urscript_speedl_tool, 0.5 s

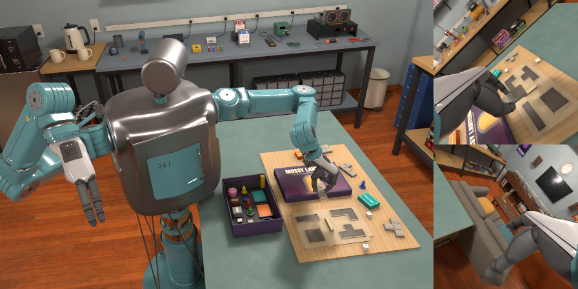R -289 483 537, 0 100 0, 44 0 -90, 96, tips 15 -12 123, 21 106 124, 4 106 125. L 311 811 904, -17 98 -8, -98 -17 -7, 11, tips 14 -29 124, 15 -65 125, 7 -45 63. Base. Camera 958, -3 56 83, 100 6 0

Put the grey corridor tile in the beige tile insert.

speedl(in_tool([0.000, 0.000, 0.000, 0.00, 0.00, 0.00]), a=5) # right
rq_move(0) # right
set_thumb([0.000, 0.000, 0.000]) # right
set_index([0.000, 0.000, 0.000]) # right
set_middle([0.000, 0.000, 0.000]) # right
speedl(in_tool([0.019, 0.026, 0.003, -0.02, -0.05, 0.31]), a=5) # left
rq_move(255) # left
set_thumb([0.000, 0.000, 0.000]) # left
set_index([0.000, 0.000, 0.000]) # left
set_middle([0.000, 0.000, 0.000]) # left
set_base([0.000, 0.000, 0.000])
